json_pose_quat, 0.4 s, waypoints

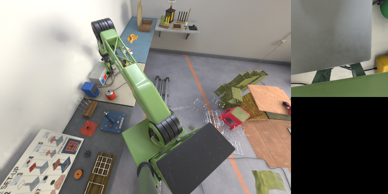R 1042 49 42, -1 0 -100, 75 -66 0, 36. Base. Camera -2 159 922, 45 -27 -85, -51 -86 0
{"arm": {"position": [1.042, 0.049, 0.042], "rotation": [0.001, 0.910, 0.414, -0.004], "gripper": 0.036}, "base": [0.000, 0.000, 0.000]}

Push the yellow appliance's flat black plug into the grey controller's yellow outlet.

{"arm": {"position": [1.051, 0.058, 0.042], "rotation": [0.002, 0.910, 0.414, -0.002], "gripper": 0.000}, "base": [0.000, 0.000, -0.001]}
